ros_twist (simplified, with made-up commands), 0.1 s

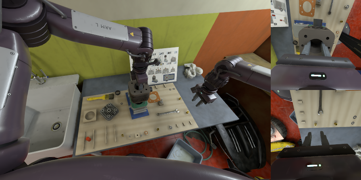R 480 -361 943, 0 0 -100, 95 31 0, 30. L 498 -1 1052, -1 -1 -100, -95 -30 1, 36. Base. Head 3 52. Camera 129 2 1495, 61 3 -79, 5 -100 0

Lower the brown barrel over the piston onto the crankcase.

right_twist: {linear: {x: 0.000, y: 0.000, z: 0.000}, angular: {x: 0.00, y: 0.00, z: 0.00}}
right_gripper: {position: 0.030}
left_twist: {linear: {x: 0.000, y: 0.008, z: -0.011}, angular: {x: 0.00, y: 0.01, z: 0.30}}
left_gripper: {position: 0.050}
cmd_vel: {linear: {x: 0.000, y: 0.000}, angular: {z: 0.00}}
head: {pan: 0.00, tilt: 0.00}
